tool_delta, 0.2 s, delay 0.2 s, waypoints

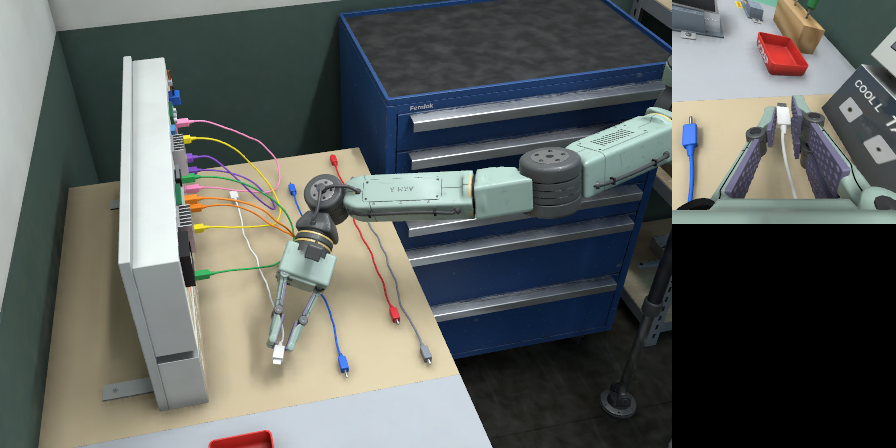R -106 853 794, -29 44 -85, -93 -33 15, 16. Base. Camera 914, -2 62 78, 100 3 0

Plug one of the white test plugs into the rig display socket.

R577442467494498504484 B500500500
